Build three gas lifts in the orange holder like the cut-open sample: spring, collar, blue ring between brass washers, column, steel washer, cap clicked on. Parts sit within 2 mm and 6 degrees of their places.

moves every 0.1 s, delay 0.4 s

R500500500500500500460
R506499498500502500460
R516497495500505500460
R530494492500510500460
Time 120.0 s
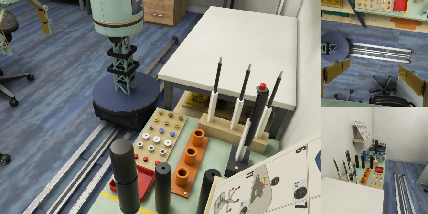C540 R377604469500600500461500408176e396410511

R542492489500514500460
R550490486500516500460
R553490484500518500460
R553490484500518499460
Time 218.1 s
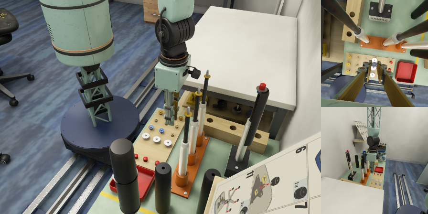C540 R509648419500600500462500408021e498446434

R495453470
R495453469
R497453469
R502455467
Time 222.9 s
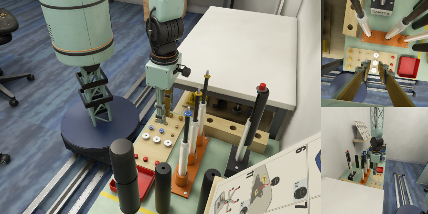C540 R502661432500600500461500408032e503458431

R499524507
R500513503
hold
hold
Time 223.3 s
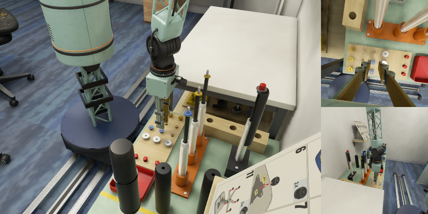C540 R501679441500600500461500408032e512476429

hold
hold
R499506500
R499511500
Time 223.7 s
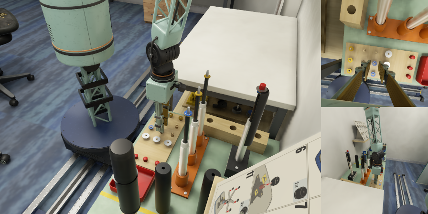C540 R501681442500600500461500408032e513480428

R499514500
R499511500
R499507500
hold
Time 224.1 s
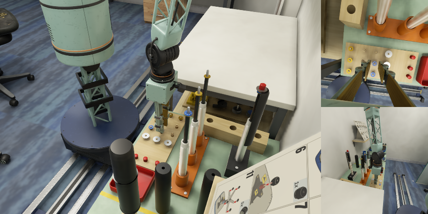C540 R501684442500600500461500408032e513482428

hold
hold
R500500500500500500483
hold
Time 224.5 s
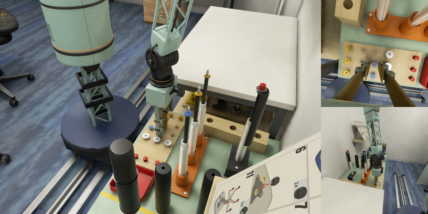C540 R500687442500600500461500408032e513486427

hold
hold
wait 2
R500495500
R500486500500500500492
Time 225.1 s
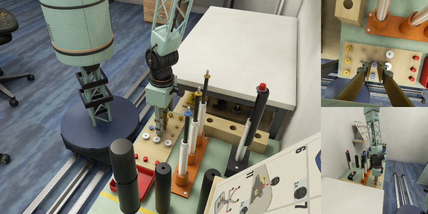C540 R500687442500600500461500408021e513486427

R502473498
R504462493
R506455488
R507452484
R509452482
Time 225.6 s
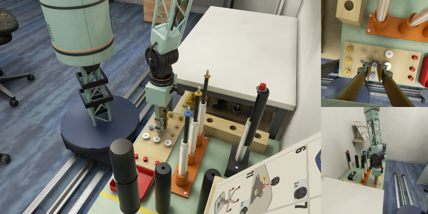C540 R501681441501600499461500408021e512480428

R510452480
R510452479
R510451479
R511451480
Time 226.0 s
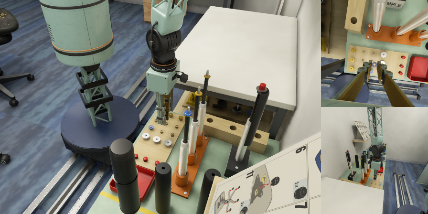C540 R504661435500600500461500408021e506459433

R511452479
R511453479
R510452479
R511451479
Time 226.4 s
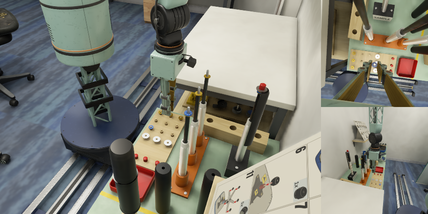C540 R508640427500600500461500408021e498439439

R511452479
R513454478
R515455477
R520462477
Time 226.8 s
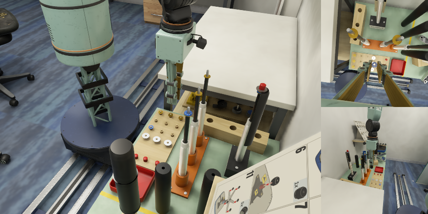C540 R512623420500600500461500408021e490423447

R525474478
R526488481
R522498487
R515503493
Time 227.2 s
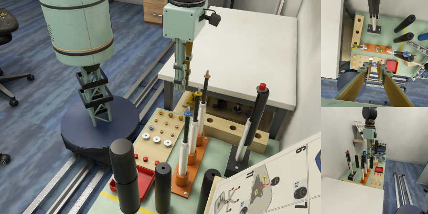C540 R517603411500600500461500408021e484413453

hold
R501501500
hold
hold
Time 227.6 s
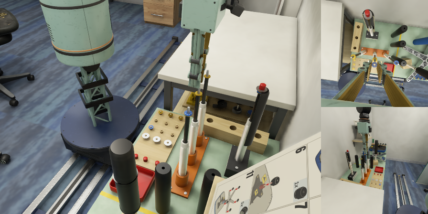C540 R527598404499600501461500408021e487415453

R500505500
R500510500
R500513500
R500512500
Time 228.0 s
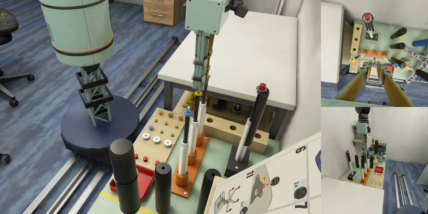C540 R528599404500600500461500408021e487415453

R500511500
R500510500
R500506500
hold
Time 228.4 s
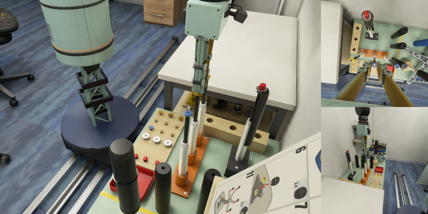C540 R528603404500600500461500408021e489418451

hold
R500501500500500500511
hold
hold
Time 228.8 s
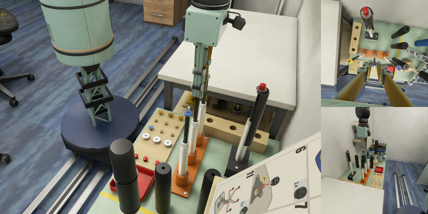C540 R528606404500600500461500408021e490420450

hold
hold
R494499502
R485498506
R476502512
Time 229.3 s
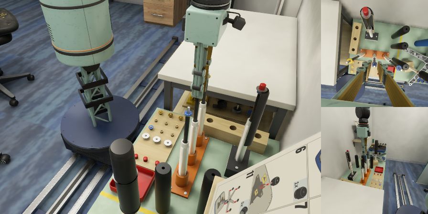C540 R528606404500600500461500408032e490420450

R470510518
R470524523
R472534526
R477542527
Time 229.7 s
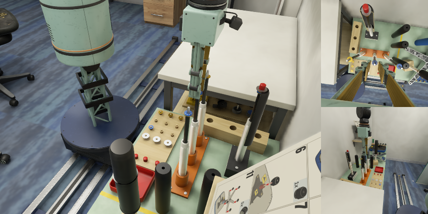C540 R524606405500600500461500408032e487418450

R479544527
R481545527
R481545527
R481545527
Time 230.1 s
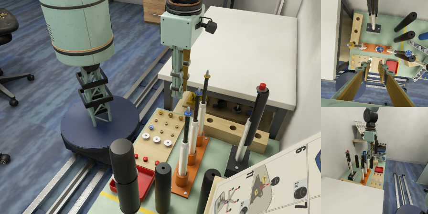C540 R512617415501600500461500408032e488423446

R482544526
R482545526
R481545526
R482545524
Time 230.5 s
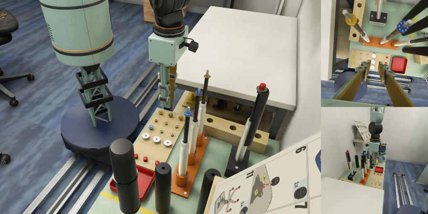C540 R503637427500600500461500408032e495437438

R482546524
R485547521
R488546517
R492538511
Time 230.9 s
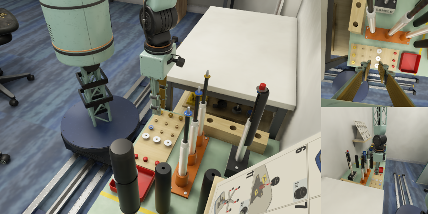C540 R496656438500600500461500408032e501456430

R495527506
R498515503
hold
R500501500
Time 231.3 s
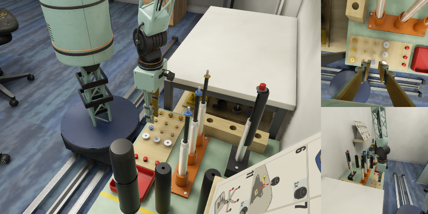C540 R490676446500600500461500408032e507478424

hold
hold
R500503500
R500509500
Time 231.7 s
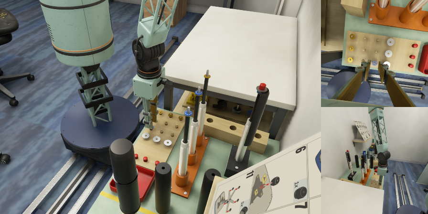C540 R489681447500600500461500408032e507482423

R500513500
R499513500
R499509500
hold
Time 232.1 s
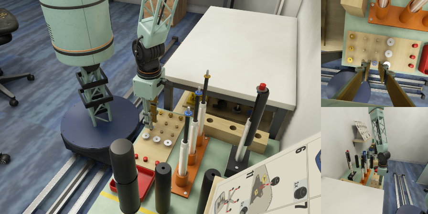C540 R489684447500600500461500408032e508484423

hold
hold
R501500500500500500483
hold
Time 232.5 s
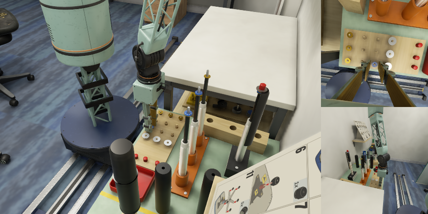C540 R489687447500600500461500408032e508488422

hold
hold
hold
hold
R499500500500500500492
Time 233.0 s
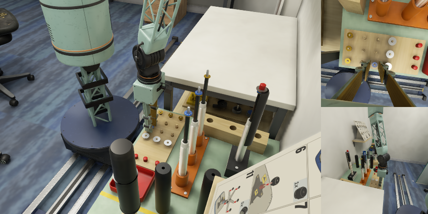C540 R489687447500600500461500408028e508488422

R500494499
R500485499
R504472499
R508461497
R514454495
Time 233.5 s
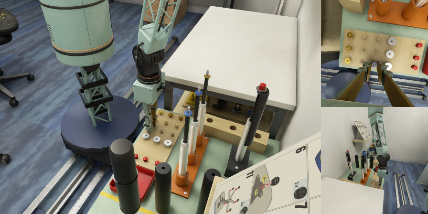C540 R489686447500600500461500408021e508487422

R518452493
R521452492
R522452491
R523452491
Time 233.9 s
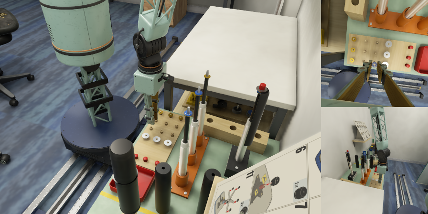C540 R492671445501600499461500408021e507470427

R523453491
R524452491
R524452491
R523452491
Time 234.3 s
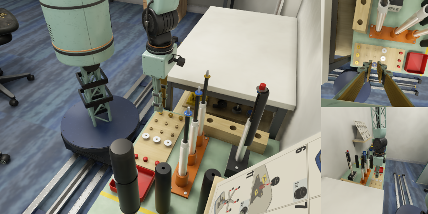C540 R501650442500600500461500408021e504448438

R523453490
R524453490
R524453490
R525454490
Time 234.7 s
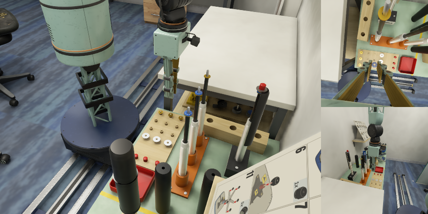C540 R511630438500600500461500408021e500428450

R528456489
R532463488
R534475486
R531489486
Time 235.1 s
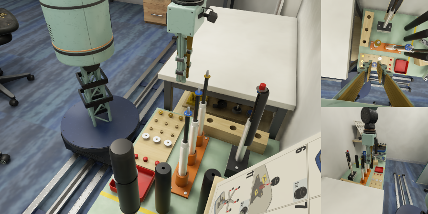C540 R521610434500600500461500408021e494413461

R525499489
R515504494
hold
hold
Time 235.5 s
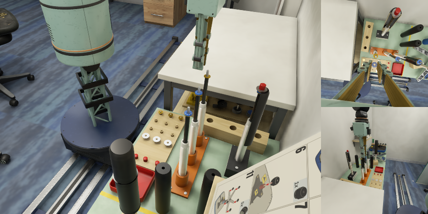C540 R534598429499600501461500408021e494409467

hold
R500501500
R501505500
R501509500
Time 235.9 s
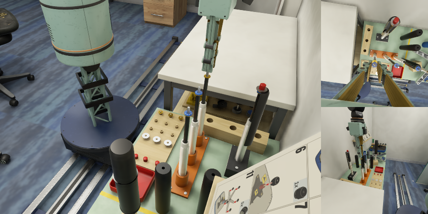C540 R537599427500600500461500408021e496411466

R501512499
R500511500
R500511500
R500511500
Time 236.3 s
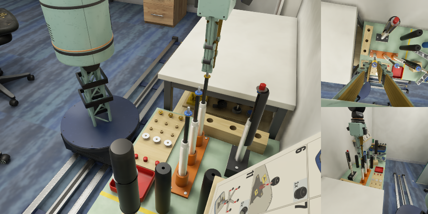C540 R538601427500600500461500408021e497412466

R500507500
hold
hold
hold
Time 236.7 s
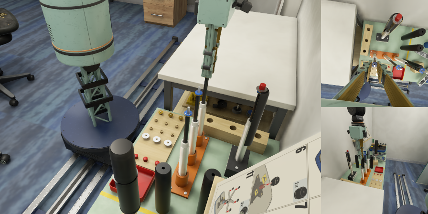C540 R538606427500600500461500408021e499416463

hold
R500501500500500500511
hold
hold
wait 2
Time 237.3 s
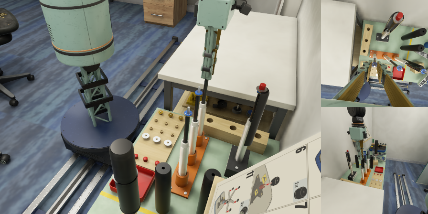C540 R538606427500600500461500408021e499416463

R494499502
R485498506
R477503512
R474513518
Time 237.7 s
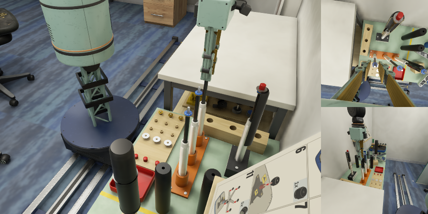C540 R538606427500600500461500408032e499416463

R479529522
R486542525
R493550525
R496552524
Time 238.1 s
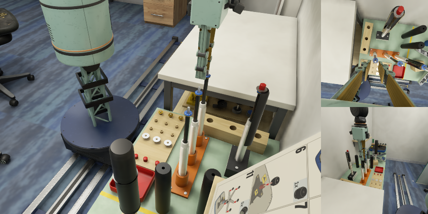C540 R531607431500600500461500408032e497414463

R496551524
R497552524
R497552524
R497552523
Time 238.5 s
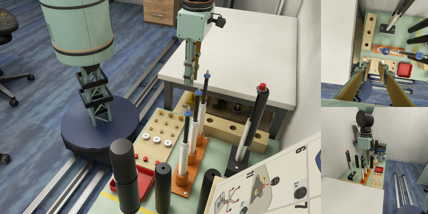C540 R525628442500600500461500408032e508428458

R497552522
R498553522
R498552519
R498550516
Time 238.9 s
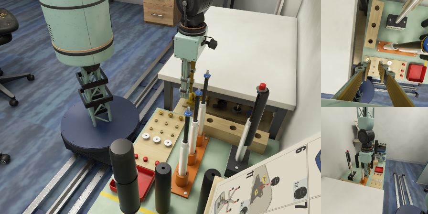C540 R524648451500600500461500408032e521448455

R499541510
R499530505
R500516502
R500506501
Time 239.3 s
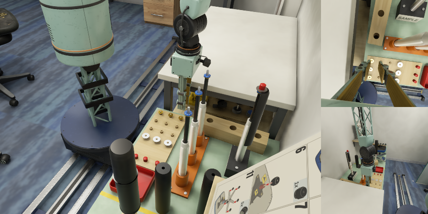C540 R523670460499600500461500408032e532471454

R500500500
hold
hold
R500504500
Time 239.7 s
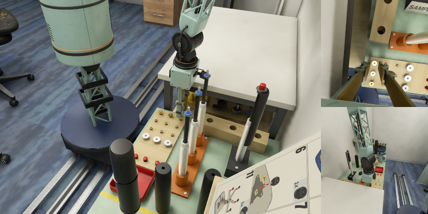C540 R523681462500600500461500408032e535480453

R499510500
R499513500
R499513500
R500509499
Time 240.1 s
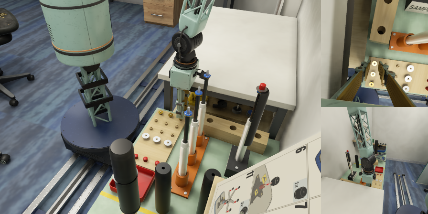C540 R523682462500600500461500408032e535480452

hold
R499500500
hold
R500500500500500500483
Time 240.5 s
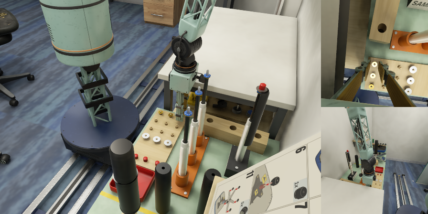C540 R522687462500600500461500408032e536485451

hold
hold
hold
hold
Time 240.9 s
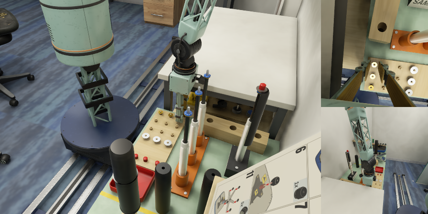C540 R522687462500600500461500408032e536485451

R500495500500500500492
R500485500
R499472498
R499460494
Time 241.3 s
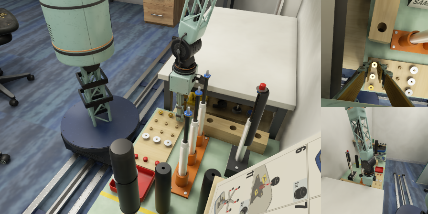C540 R522687462500600500461500408021e536485451

R497454488
R496452480
R495455473
R494458468
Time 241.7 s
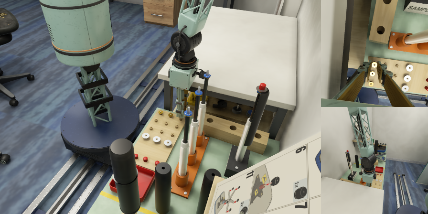C540 R522676461501600499462500408021e533474452

R494460464
R493462461
R493463460
R493465461
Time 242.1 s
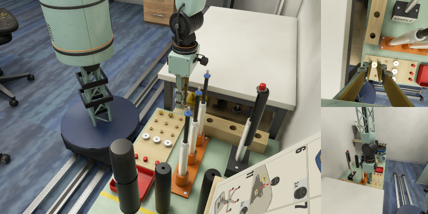C540 R520657450501600500461500408021e521454450

R493464461
R492464460
R493464460
R493465461
